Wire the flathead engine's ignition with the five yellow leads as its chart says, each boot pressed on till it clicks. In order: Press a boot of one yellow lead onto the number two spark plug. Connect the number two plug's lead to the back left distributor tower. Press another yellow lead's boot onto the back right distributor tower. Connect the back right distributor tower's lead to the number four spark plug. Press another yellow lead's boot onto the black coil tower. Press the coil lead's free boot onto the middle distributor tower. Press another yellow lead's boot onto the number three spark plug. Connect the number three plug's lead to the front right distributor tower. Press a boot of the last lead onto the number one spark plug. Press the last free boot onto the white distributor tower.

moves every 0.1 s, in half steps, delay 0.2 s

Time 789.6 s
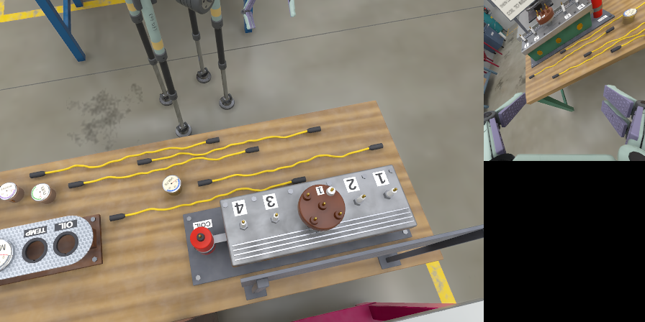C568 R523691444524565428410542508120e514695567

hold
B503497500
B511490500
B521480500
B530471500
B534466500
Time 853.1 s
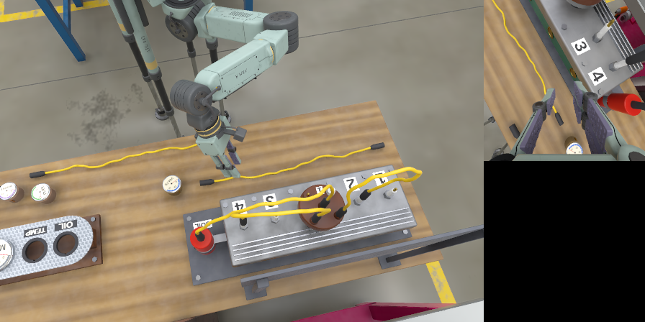C568 R493709337531592475474482405032e527678421

R450588510518468547500e514552495
R462582506516472543500e516546503
R476564503511478534500e516544507
R486548501509484524500e514544507
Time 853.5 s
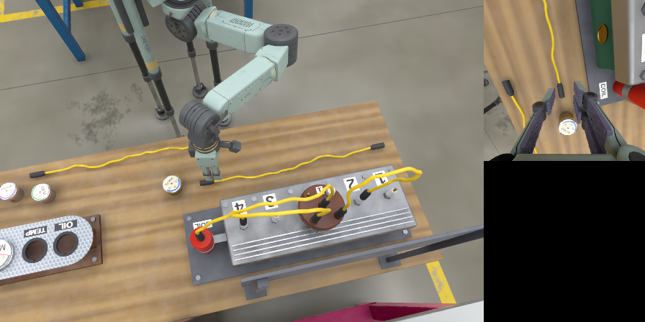C568 R479727340501600492502492400032e528687418

R494526500504492512500
hold
R500500500500500502500
R500500500
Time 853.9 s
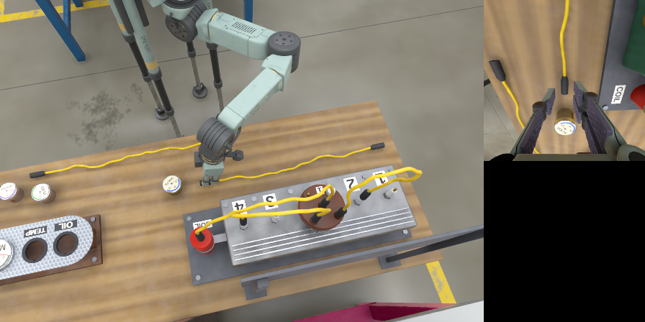C568 R476737340483599497515500401032e531694418

R500500500500500500500
R500504500
R498520500
R494538498
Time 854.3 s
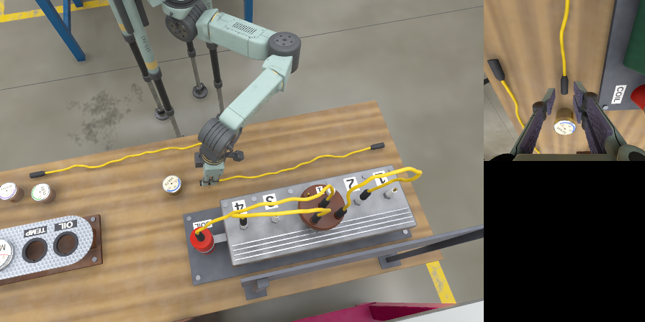C568 R476737340482598497515500401032e531695418

R492548498
R492548500
R494536500
R496524500
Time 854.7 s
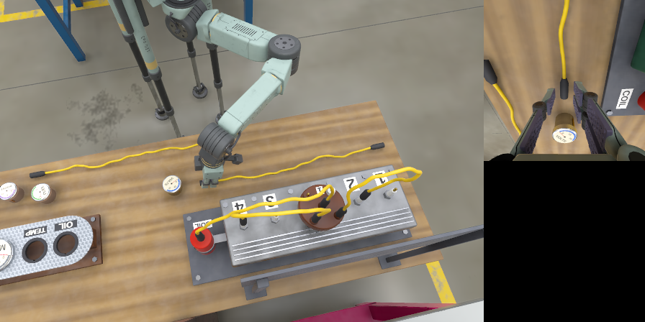C568 R475742340483598497515500401032e531698418

R496514500
hold
hold
R500500500500500500468
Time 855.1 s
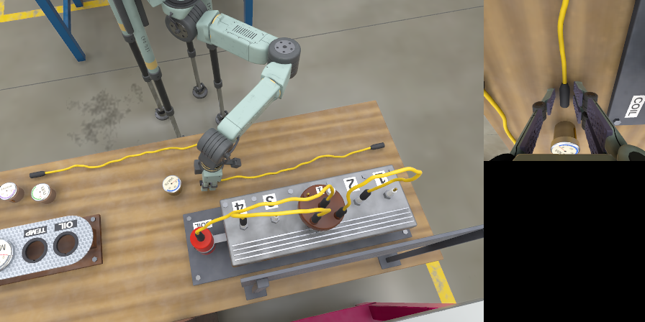C568 R474750340483598497515500401032e531700418

hold
hold
hold
hold
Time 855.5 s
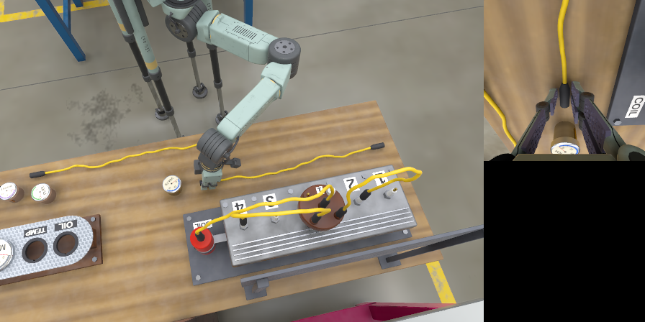C568 R474750340483598497515500401024e531700418

hold
hold
hold
R506474496
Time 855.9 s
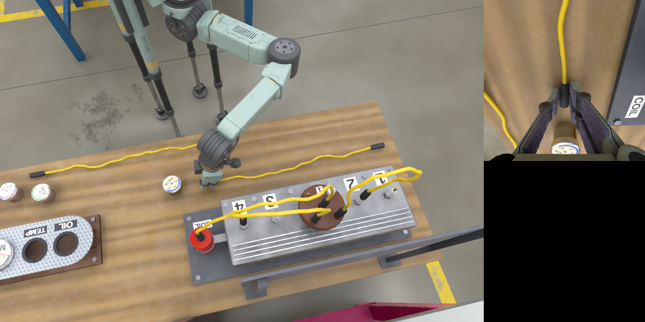C568 R474750340483598497515500401017e531700418

R512446494
R524418489498502496500
R537412483494506490500
R545416480487516475500
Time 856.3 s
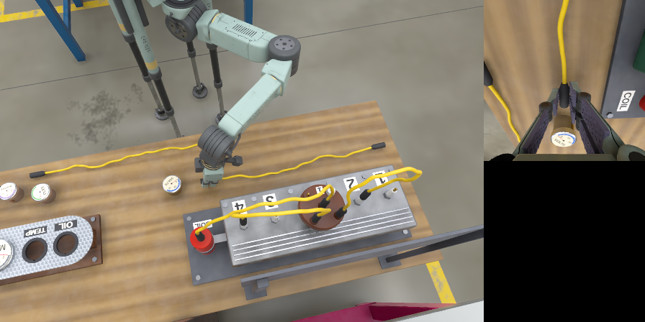C568 R475744339483598497515500401017e531698418

R547428480480526459500
R545438480476532451500e486440507
R547440478476532449500
R549442476476532451500
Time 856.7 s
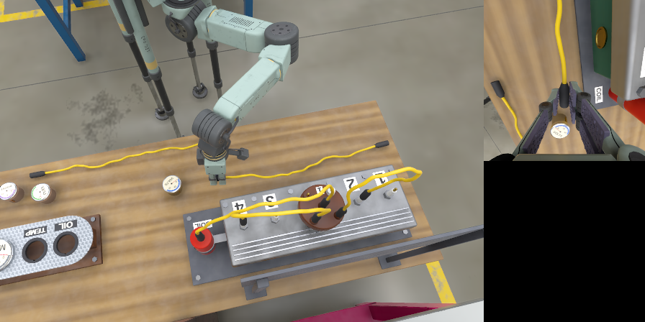C568 R484726335502599487500487401017e529685419

R551440476474532451500
R551442476474532451500e507476528
R551444474474532451500e513496525
R551448470476530451500e519514523
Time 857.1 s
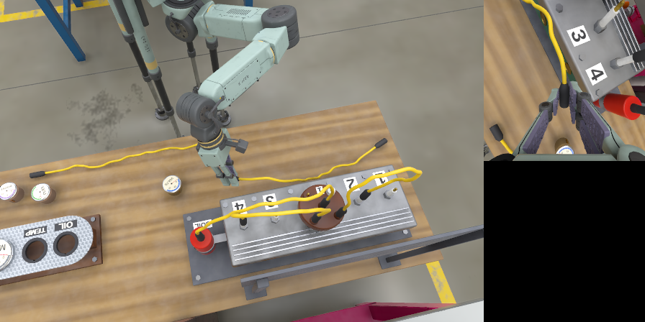C568 R495714330531589466471475408017e527675423

R551450466476530451500e521518525
R554450462474532451500e521510533
R552454458474532451500
R550462454474532451500
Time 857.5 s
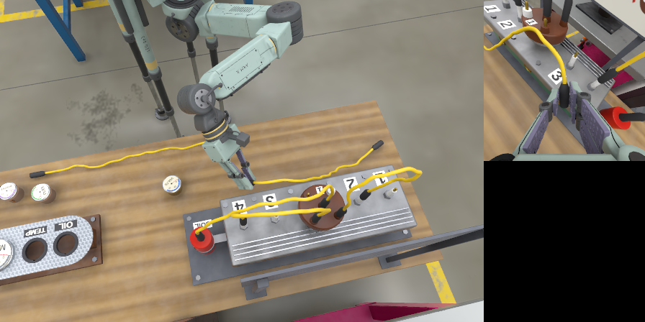C568 R505703324548567443443475422017e530676428

R548470448474532453500
R544480446476530455500
R538490450480528459500
R526498457483522467500
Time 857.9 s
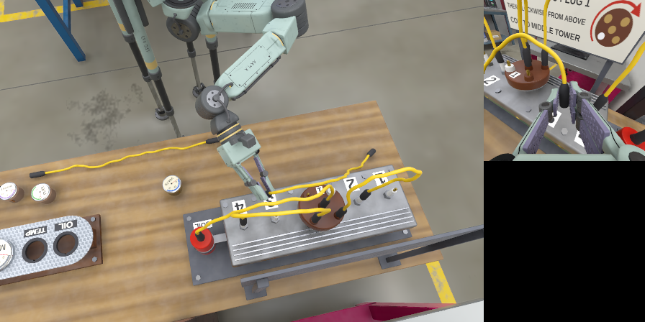C568 R516695313551537423420487441017e534677435

R519504469487516477500
R509504482492510488500
R504502494
R500500500
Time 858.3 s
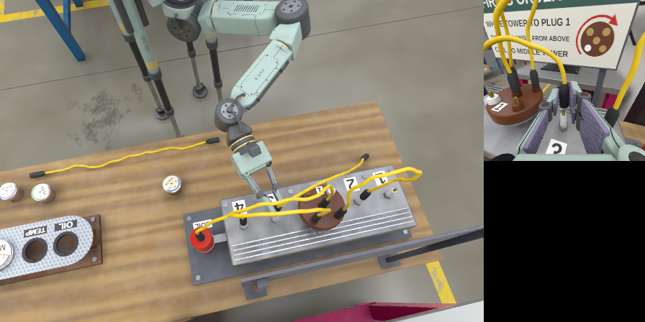C568 R521694306545518413411499454017e537683438

hold
hold
hold
R500510500
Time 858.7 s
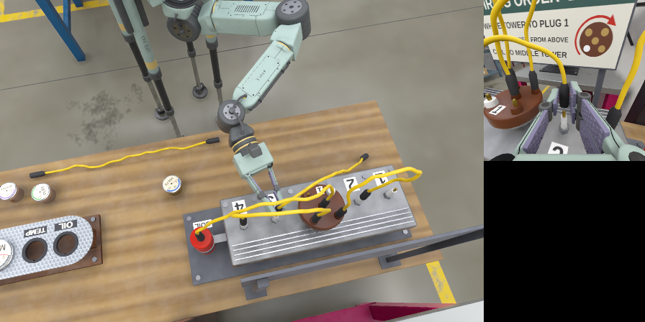C568 R521694305544517412411500455017e538684438

R500520500e500506496
R500524500e502508498
R500520500500500498500e502508498
R500520500e502510498
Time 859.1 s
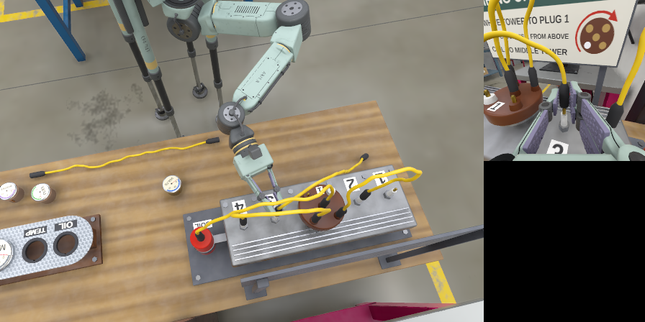C568 R521697305545517412411500455017e538684438

R500520500e502510498
R500520500e502512498
R500526500e502516496
R500532500e502516496
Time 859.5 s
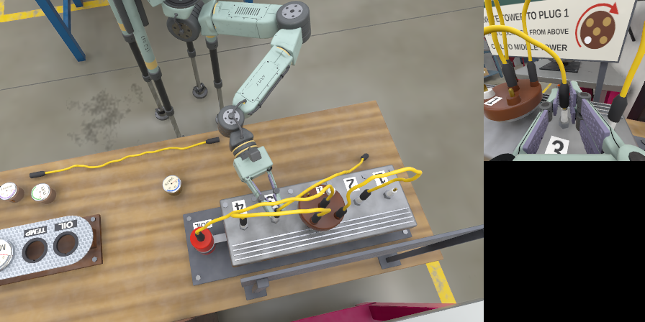C568 R521700305545516412411500455017e538686438

R500538500e502516496
R500538498e502512498
Re500504498
hold
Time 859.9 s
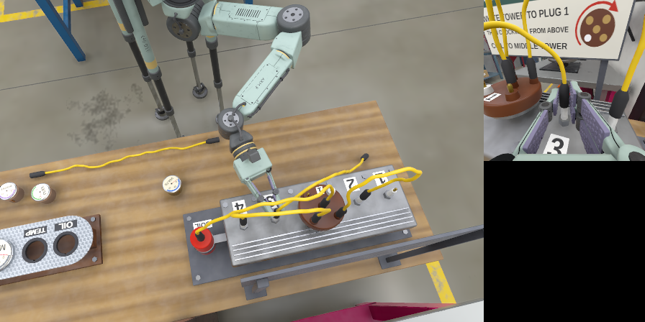C568 R521702305545514412411500455017e539689437

R500530500
R500528500
R500514500
R500502500508500504511
R500500500
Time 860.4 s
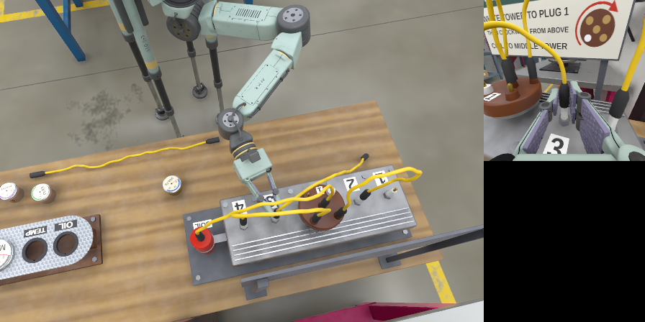C568 R521702305545513412411500455017e539690437

hold
hold
hold
hold
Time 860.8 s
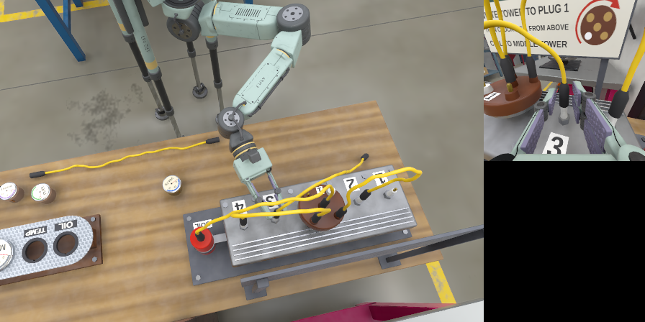C568 R521702305545517412411500455028e539688438

R497498524e503492518
R496496552502500500500e510484544
R515496581514504497500e511460582
R542502594530510491504e509452614
R572512601543516488500e507464634
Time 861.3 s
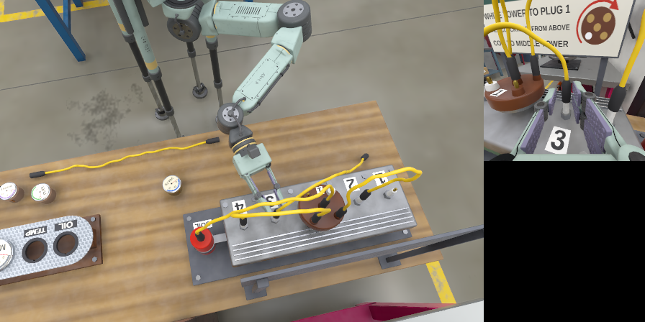C568 R521702310545518412411500455028e540686442

R588516596549520488500e503482628
R600520590551524488500e501504614
R605520584551528488500e492496592
R611522581548530490500e487486572
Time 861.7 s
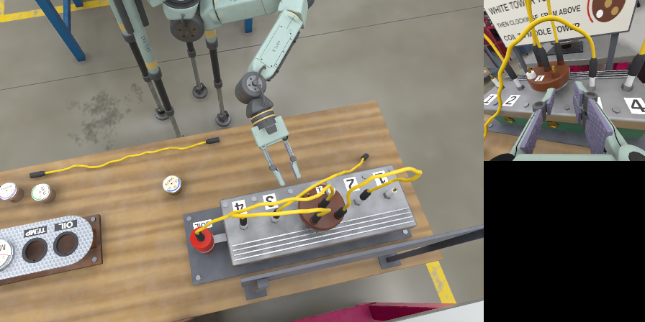C568 R533704330539537416408518466032e541679466

R611518575546530490500e490490546
R615522575546532492500e499510524
R611524573544536494500e508526500
R611524571542540494500
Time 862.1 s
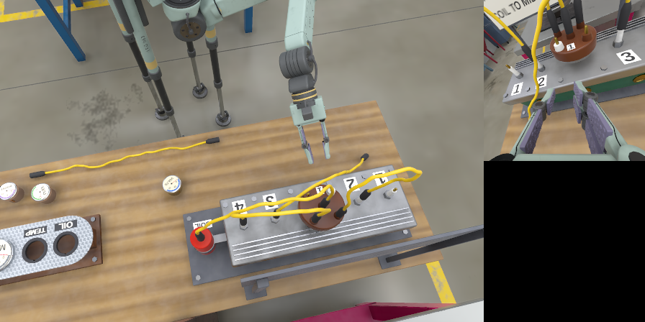C568 R555708347527562426406533493032e539678482

R607524568540540496500
R611528571540542498500
R611530569540542498500
R604532562536540499500
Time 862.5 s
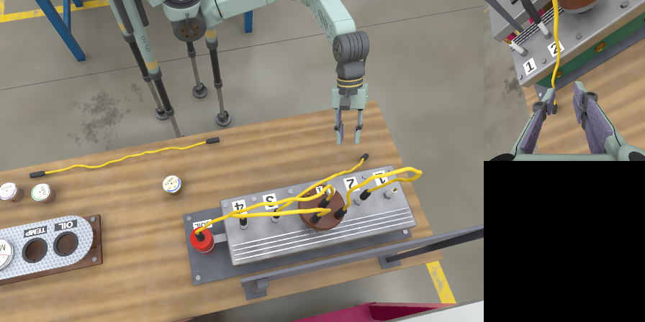C568 R579712361511581443410533529032e542684479

R590532554530534501500
R566532539520524501500
R545530522512512498500
R526518509
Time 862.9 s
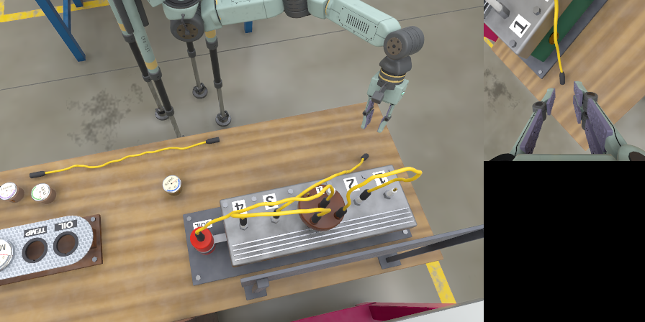C568 R598718374498592460421523557032e543686462

hold
R502500500
hold
R500502498
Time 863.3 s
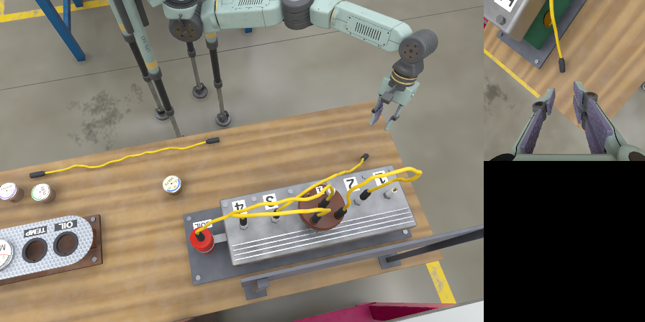C568 R606723378494594467426518565032e542687454

R493510486502498498500
R483518471502496498500
R476528459502492498500
R474536453502490496500
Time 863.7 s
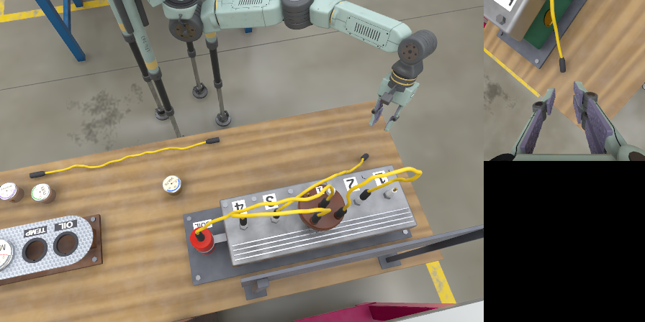C568 R606723377496595468426518564032e543687454

R472548451504490496500
R476556451504490496500
R486558461502492496500
R495558474500494498500
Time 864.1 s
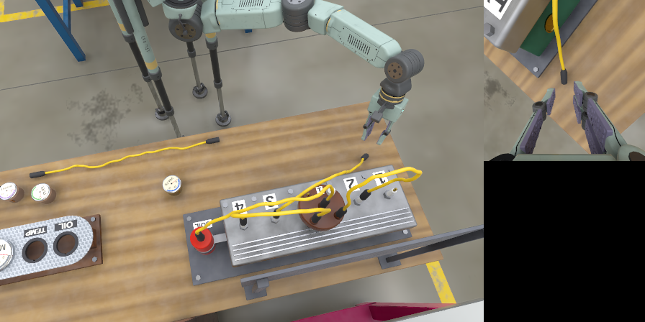C568 R601731368500595470422519560032e543689453

R499554482500496500500
R501544486
R500532490
R502522494
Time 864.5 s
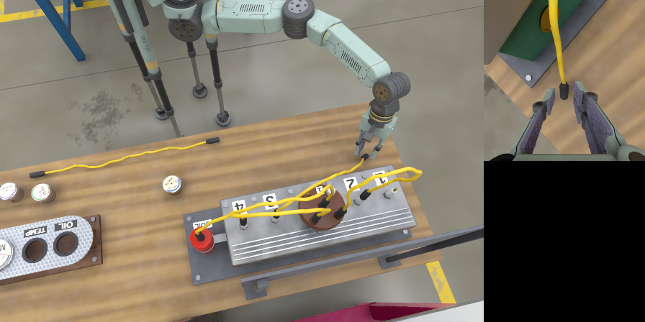C568 R599742361502596471420519556032e543694451

R502510496
hold
R500500500
R500500500500500500468
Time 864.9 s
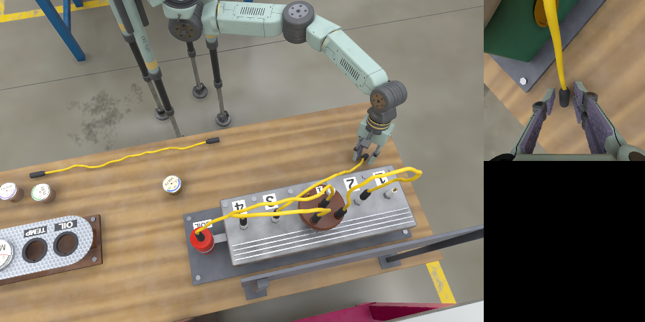C568 R599748360502596471420519556032e544697450

hold
hold
hold
hold
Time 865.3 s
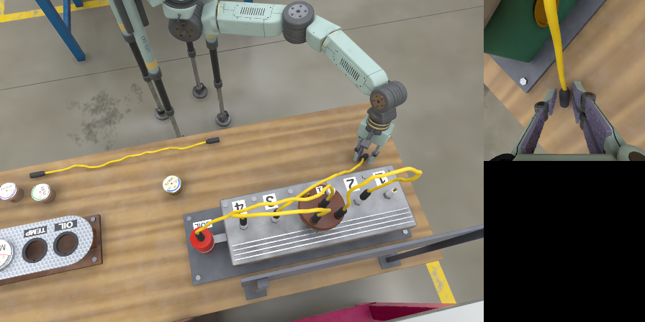C568 R599748360502596471420519556024e544697449

hold
hold
hold
hold
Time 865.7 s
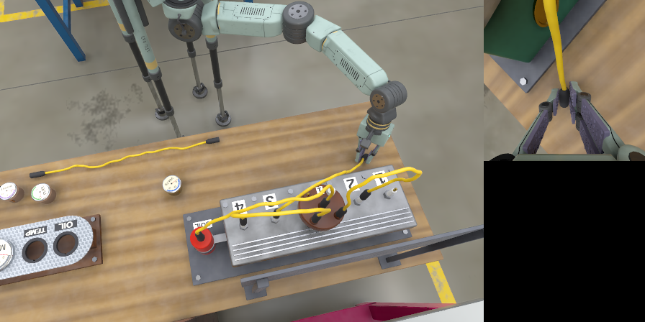C568 R599748360502596471420519556017e544697449

hold
R498474500
R492444496
R481412487
R465396479498498500500
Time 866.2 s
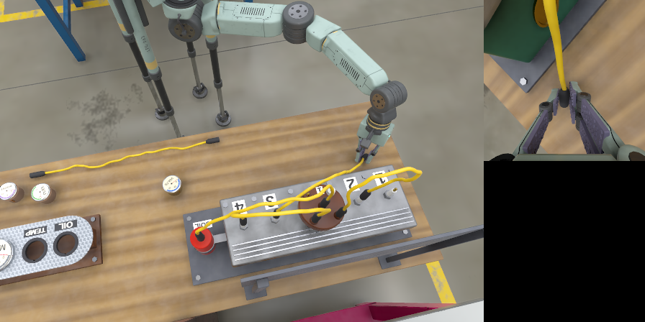C568 R599747360502596471420519556017e543696449

R449392468486484501500
R436392459474466507500
R426404453466456509500
R418412447462454510500
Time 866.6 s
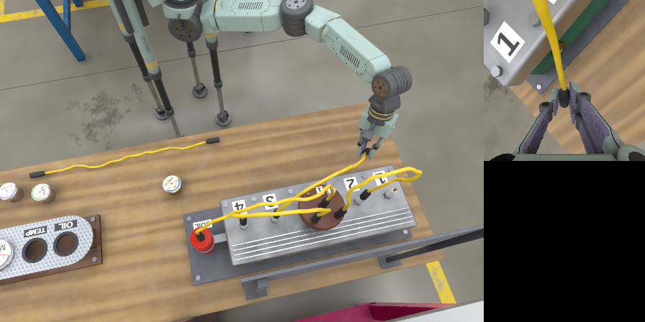C568 R592726355504595468417521552017e542686450

R410420442460452510500
R408426442460452510500
R404430438460452510500e491474522
R405432436460452510500e498494498
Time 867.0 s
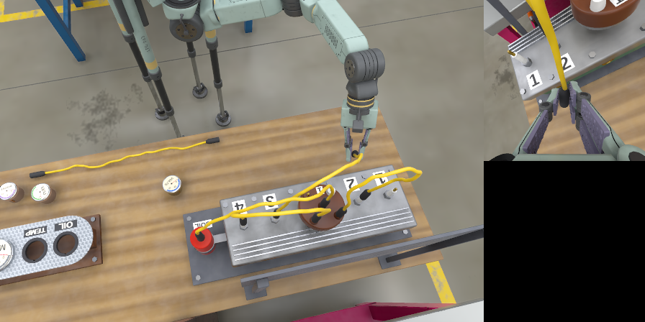C568 R576707345513584447404524516017e541678461

R407436434462454510500e501508472
R409438432462454510500e500512448
R419444433464454509500e493506432
R433452433466458507500e487504419
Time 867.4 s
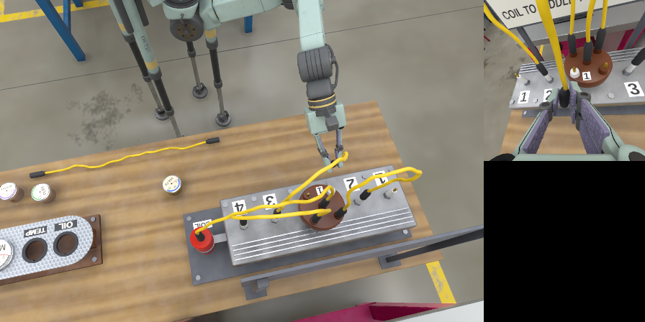C568 R556693332529568432404517476017e539675460

R455468436472466507500e489516421
R480484449480476505500e491514438
R497496470
R500500490496496500500
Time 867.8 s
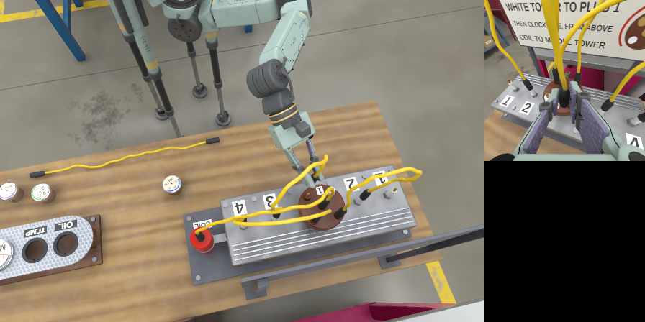C568 R542684320544555429414505450017e537677445

hold
hold
hold
hold
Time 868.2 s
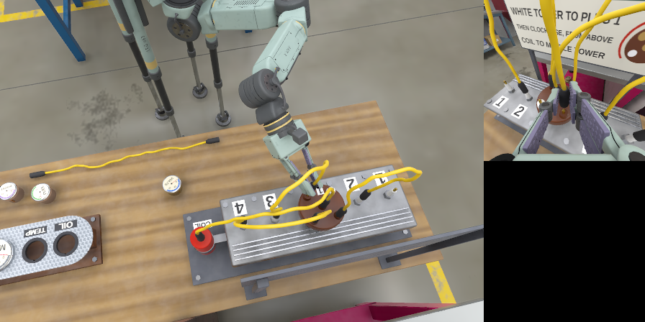C568 R541682314549550429418499443017e537678440

hold
R502514498502500500500
R502526496506500502500
R502534496
R500532498
